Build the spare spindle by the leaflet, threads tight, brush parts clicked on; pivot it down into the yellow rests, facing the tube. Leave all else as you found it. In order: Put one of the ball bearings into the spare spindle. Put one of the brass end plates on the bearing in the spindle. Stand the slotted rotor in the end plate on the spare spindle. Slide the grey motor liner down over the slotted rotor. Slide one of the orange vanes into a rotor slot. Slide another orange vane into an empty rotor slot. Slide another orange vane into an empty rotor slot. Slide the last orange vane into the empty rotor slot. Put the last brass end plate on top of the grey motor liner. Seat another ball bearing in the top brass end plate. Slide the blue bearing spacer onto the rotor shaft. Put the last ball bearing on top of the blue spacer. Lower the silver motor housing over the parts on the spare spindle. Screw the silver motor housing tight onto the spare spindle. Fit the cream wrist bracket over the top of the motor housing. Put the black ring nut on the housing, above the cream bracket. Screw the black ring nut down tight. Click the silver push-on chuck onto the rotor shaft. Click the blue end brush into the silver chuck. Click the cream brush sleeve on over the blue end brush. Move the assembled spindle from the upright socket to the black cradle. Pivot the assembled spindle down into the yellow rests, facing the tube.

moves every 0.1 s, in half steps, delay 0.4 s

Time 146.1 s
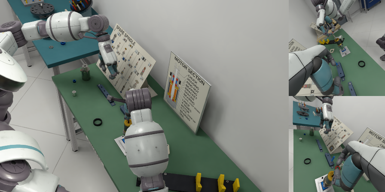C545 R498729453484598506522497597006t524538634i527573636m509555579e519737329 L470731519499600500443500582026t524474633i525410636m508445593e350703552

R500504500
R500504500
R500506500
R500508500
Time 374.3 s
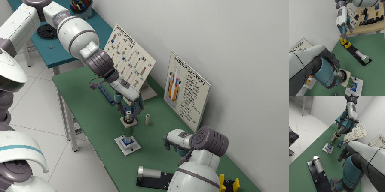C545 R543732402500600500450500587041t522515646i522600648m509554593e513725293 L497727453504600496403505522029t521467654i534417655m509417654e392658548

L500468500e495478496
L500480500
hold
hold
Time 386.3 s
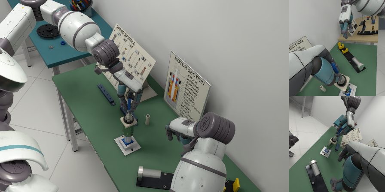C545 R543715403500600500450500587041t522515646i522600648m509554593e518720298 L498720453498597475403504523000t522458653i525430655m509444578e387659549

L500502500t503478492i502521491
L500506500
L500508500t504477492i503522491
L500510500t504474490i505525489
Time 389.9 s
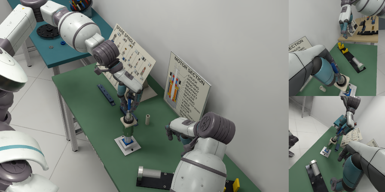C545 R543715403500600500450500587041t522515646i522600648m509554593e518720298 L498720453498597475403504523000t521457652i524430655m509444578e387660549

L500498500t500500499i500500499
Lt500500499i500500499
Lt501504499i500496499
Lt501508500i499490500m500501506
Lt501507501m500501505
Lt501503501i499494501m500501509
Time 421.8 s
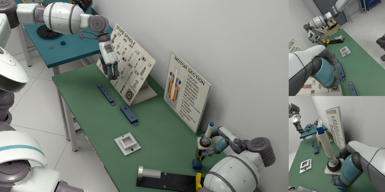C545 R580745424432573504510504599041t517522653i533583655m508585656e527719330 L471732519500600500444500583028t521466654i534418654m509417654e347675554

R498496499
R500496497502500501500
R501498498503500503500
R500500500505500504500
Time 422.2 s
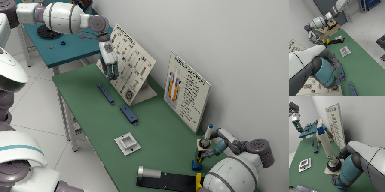C545 R580747424432573504510504599041t517522653i533583655m508585656e527720331 L470732519500600500444500583028t521466654i534418654m509417654e347675554

R500502500503500505500
R500502500502500504500
R500502500
Rt504535491m500483493
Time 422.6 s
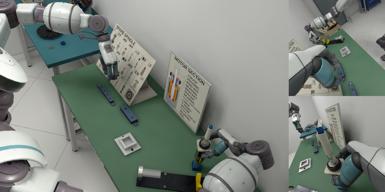C545 R580748424431572506510502599041t518522653i533583655m508584655e527721331 L470732519500600500444500583028t521466654i534418654m509417654e347675554

hold
hold
R503492500500500500500
hold
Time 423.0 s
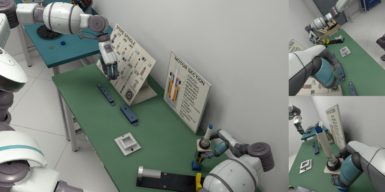C545 R580748424430571507510500600041t519522653i533583655m508584655e527721332 L470732519500600500444500583028t521466654i534418654m509417654e347675554

hold
hold
R501490498500500500500
hold
hold
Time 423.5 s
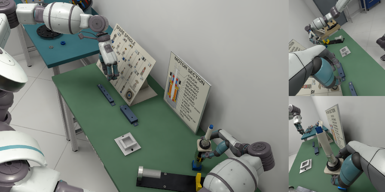C545 R580748424430571506510501600041t519522653i533583655m509584655e527721332 L470732519500600500444500583028t521466654i534418654m509417654e347675554

R500492500
hold
R501490498500500500500
R501490498t503535491
hold
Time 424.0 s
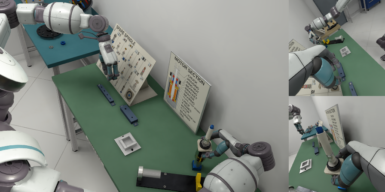C545 R581748424430571506510501600041t518522653i533583655m509584655e527720332 L470732519500600500444500583028t521466654i534418654m509417654e347675554

hold
R497498500t504531493i499485496m500485494
R494504501t502514498i500493499m500493498
R494510501503500500500t500499500i499500500m500499500
R497510500i499500500m500501500
R497510500t499500500i499501500
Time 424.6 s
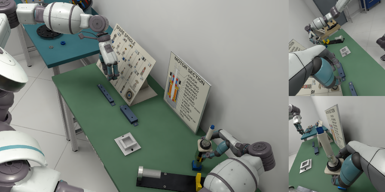C545 R581747424430571506510501600041t517522653i533583655m508585655e527720332 L470732519500600500444500583028t521466654i534418654m509417654e347675554

Rt499500500m500501500
Rt500499500i500502500m500502500
Rt500497499i500507499m500506499
Rt502495500i500512499m500512499
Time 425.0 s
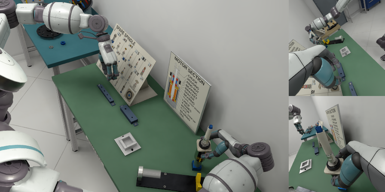C545 R580748424430571507510500600045t518520653i533584655m509585655e527721332 L470731519500600500444500583028t521466654i534418654m509417654e347675554

Rt503493500i500513500m500513499
Rt503497500m500508500
Rt502500500
Rt501503500
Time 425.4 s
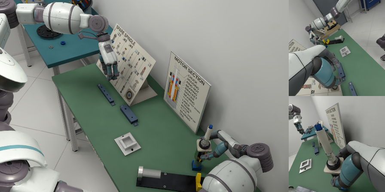C545 R580749424430571507510500600049t517518653i533587655m509588655e527722332 L470732519500600500444500583028t521466654i534418654m509417654e347675554

hold
hold
hold
hold
R500502500
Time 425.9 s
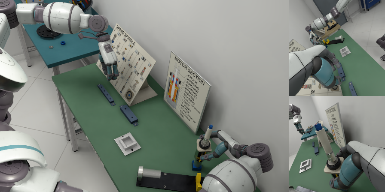C545 R580749424430571507510500600064t521515653i533600655m509600655e527722332 L470732519500600500444500583028t521466654i534418654m509417654e347675554

hold
R500504500
R500506500
R497512500
R497518500
R497522497
R497522497502502501500
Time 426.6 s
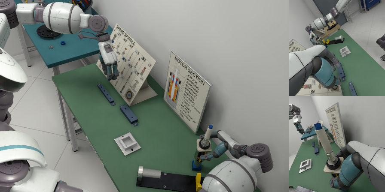C545 R580750424430571507510500600064t521516653i533600655m509600655e527722332 L470731519500600500444500583028t521466654i534418654m509417654e347675554

R497518500
R497516500
R498510499
R498508499
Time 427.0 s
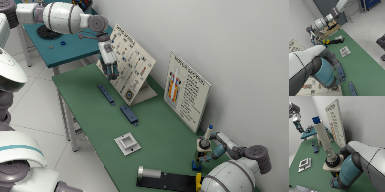C545 R579753424430571507510500600064t521516653i533600655m509600655e526723332 L470731519500600500444500583028t521466654i534418654m509417654e347675554

R500504500
hold
hold
Rt500501500i501499500m500499500
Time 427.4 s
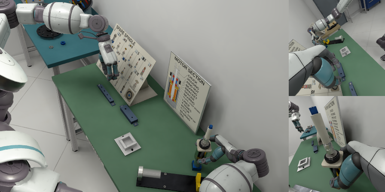C545 R579757424429570508511500599064t521516653i533600655m509600655e525725331 L470731519500600500444500583028t521466654i534418654m509417654e347675554

R500496503500498497500t500504500i501496500m500496500
R502494504t500505500i500495500m500495500
Rt500505500i500495500m500495500
R500498503t500504500i500494500m500495500
R500496503t500499500i500494500m500495500
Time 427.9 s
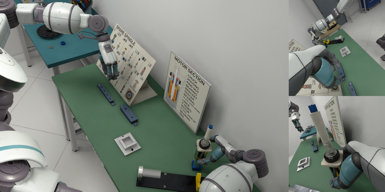C545 R579757424429570508511500599063t521516653i533600655m509600655e525726331 L470731519500600500444500583028t521466654i534418654m509417654e347675554

Ri500494500m500495500
Ri500494500m500495500
Ri500494500m500495500
Ri500494500m500495500
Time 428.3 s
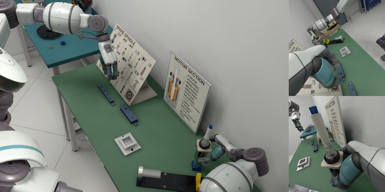C545 R579756425430571507510500600053t521520653i534592655m509593655e525725332 L470731519500600500444500583028t521466654i534418654m509417654e347675554

Ri500494500m500495500
Ri500494500m500495500
Ri500494500m500500499
Rt501507500i499497499m500497499
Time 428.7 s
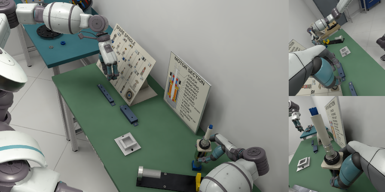C545 R579756425430571507510500600049t521518653i534586655m509588655e525725332 L470731519500600500444500583028t521466654i534418654m509417654e347675554

Rt502521497i499492497m500492497
Rt503532494i498487495m500486495
Rt502525495i498489496m500489496
Rt502525495i498487496m499487496
hold
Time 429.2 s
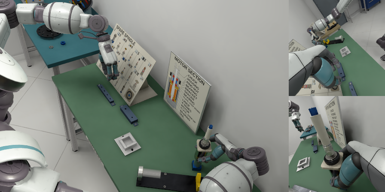C545 R579756425430571507510500600043t521518653i534580655m509584654e525725332 L470732519500600500444500583028t521466654i534418654m509417654e347675554

hold
Rt502527495
Rt502530494i498485496m499485495
Rt501525496i498488497m500488496
R500500500
R497500500498500499500
R494498501498500496500
R489496501499500492500t502527495i498487496m499487496
R484496500499500489500t503530493i498486495m499485495
R480496502499500486500t503534492i498485495m499484494
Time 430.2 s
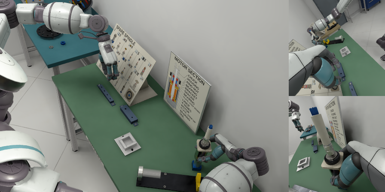C545 R579756425430571507510499600040t521521653i534579655m509584654e525725332 L470731519500600500444500583028t521466654i534418654m509417654e347675554

R477496502500500484500t504535492i497484495m499483494
R475496502498500483500
R473496504498500480500t504533492i497485495e493494458
R472496503499500479500t503527495i498489496m500487496
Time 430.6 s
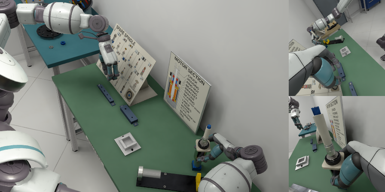C545 R577756425434575506510500599040t520521653i534578655m509584654e525725328 L470732519500600500444500583028t521466654i534418654m509417654e347675554

R471496504499500476500t504530493i498487495m500486495
R468498504498500475500t504534492i498486495m500484494
R468498504498500475500t504535492i498485495
R466500503499500473500
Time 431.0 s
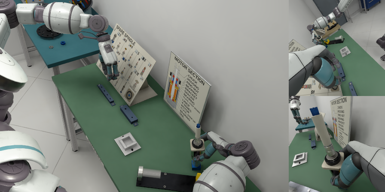C545 R573756425445584505510500599039t520521653i534578655m508583654e523725320 L470731519500600500444500583028t521466654i534418654m509417654e347675554

R466500503497500472500
R466502503497500469500
R465502505497500469500
R463500503497500469500
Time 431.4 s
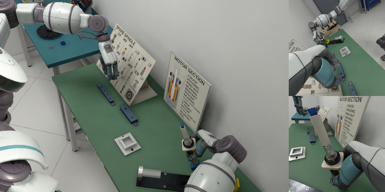C545 R567757426462592504510500600039t521521653i534578655m509583654e521725310 L470732519500600500444500583028t521466654i534418654m509417654e347675554

R463494503499500470500
R465490502497500469500
R466486503497500469500
R469486500497500469500
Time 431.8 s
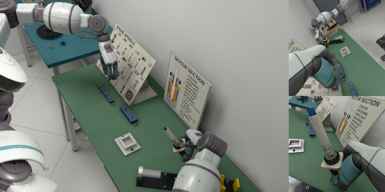C545 R560759427484599501510500599039t521521653i534578655m509584654e518724302 L470732519500600500444500583028t521466654i534418654m509417654e347675554

R476484498497498469500e497486479
R481486495497498469500
R488486490497500469500
R492486488497500469500
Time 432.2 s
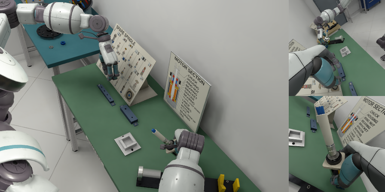C545 R554761427508600499511500599039t522521653i535579655m509584655e515723296 L470732519500600500444500583028t521466654i534418654m509417654e347675554

R500484484496500471500
R505484481496500473500
R511486478498500475500
R514488477498500475500
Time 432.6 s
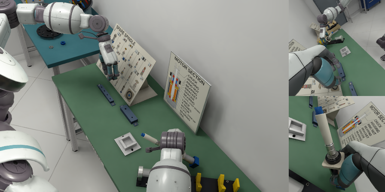C545 R552760426531595497510500599039t523522653i535579655m509584655e514722291 L470732519500600500444500583028t521466654i534418654m509417654e347675554

R520488475496500476500
R523490475497500479500
R524492474497500482500t498534491i496482494
R527492473498500483500
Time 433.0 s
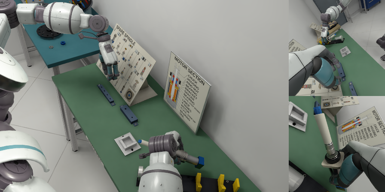C545 R554759422550587495510499599039t524522654i535580655m509584655e512722287 L470732519500600500444500583028t521466654i534418654m509417654e347675554

R531494471499500486500
R531496471497500487500
R533496473498500490500
R533494473499500494500t499534491i497482494
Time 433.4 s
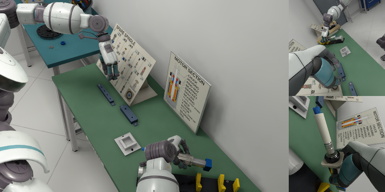C545 R561759417563578494511500599039t525522654i535580655m509584655e509721283 L470732519500600500444500583028t521466654i534418654m509417654e347675554

R532494474500500497500
R529492475
R529490475e499476486
R528488476e500474487
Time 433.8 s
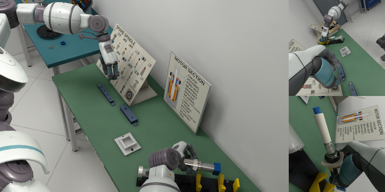C545 R569760411570571493510500599039t525522653i534580655m509584655e507719278 L470732519500600500444500583028t521466654i534418654m509417654e347675554

R524488481
R521490484
R517490486
R513488487
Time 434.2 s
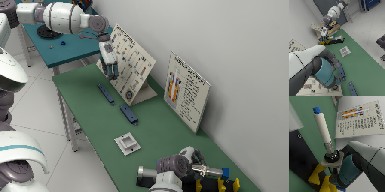C545 R577760405571570493510499599039t526522653i535580655m509584655e505715274 L470732519500600500444500583028t521466654i534418654m509417654e347675554

R506488492
R501488496
hold
R497488497
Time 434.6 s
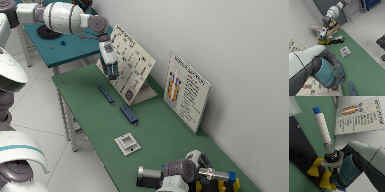C545 R582761402571571493510499599039t526522653i535580655m509584655e505713273 L470732519500600500444500583028t521466654i534418654m509417654e347675554

R496490499
hold
hold
R496494502497498500500
